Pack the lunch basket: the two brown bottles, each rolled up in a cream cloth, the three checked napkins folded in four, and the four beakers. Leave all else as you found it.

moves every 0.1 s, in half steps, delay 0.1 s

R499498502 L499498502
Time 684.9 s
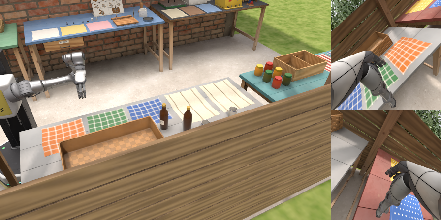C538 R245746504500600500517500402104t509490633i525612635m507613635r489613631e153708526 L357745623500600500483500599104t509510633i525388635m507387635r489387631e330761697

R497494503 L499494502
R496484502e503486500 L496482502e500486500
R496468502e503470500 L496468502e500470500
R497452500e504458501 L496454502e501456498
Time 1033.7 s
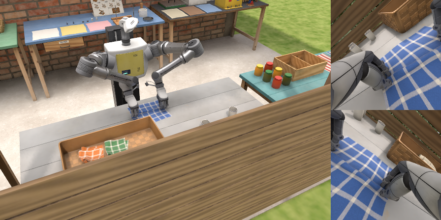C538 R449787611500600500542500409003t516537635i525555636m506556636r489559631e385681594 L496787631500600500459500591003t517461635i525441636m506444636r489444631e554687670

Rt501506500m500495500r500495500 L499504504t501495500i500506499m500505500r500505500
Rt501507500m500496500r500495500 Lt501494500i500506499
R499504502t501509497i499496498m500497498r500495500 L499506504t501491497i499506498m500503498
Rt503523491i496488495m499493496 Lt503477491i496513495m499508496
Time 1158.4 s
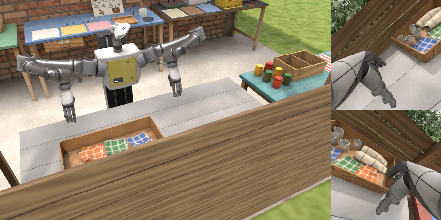C538 R367733546500600500525500403101t509492634i525612635m506607635r488607632e286686615 L515733607500600500472500596104t509510633i524391636m506387635r488387631e561676701

Rm500504500
hold
hold
hold
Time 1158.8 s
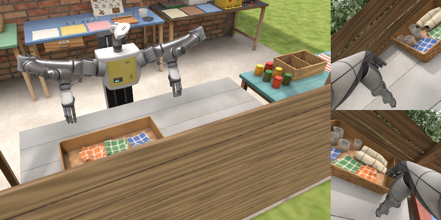C538 R367733546500600500525500403104t509490633i525612635m507613635r488613631e286686615 L515733607500600500472500596104t509510633i524391636m506387635r488387631e561676701

hold
hold
hold
hold
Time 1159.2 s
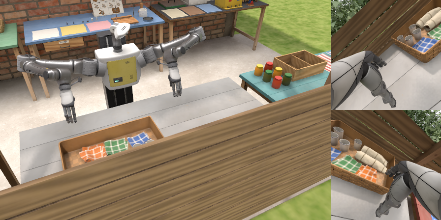C538 R367733546500600500525500403104t509490633i525612635m507613635r488613631e286686615 L515733607500600500472500596104t509510633i524391636m506387635r488387631e561676701

hold
hold
hold
hold
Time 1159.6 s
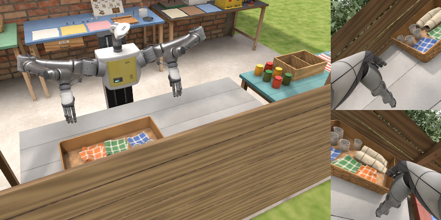C538 R367733546500600500525500403104t509490633i525612635m507613635r488613631e286686615 L515733607500600500472500596104t509510633i524391636m506387635r488387631e561676701

done
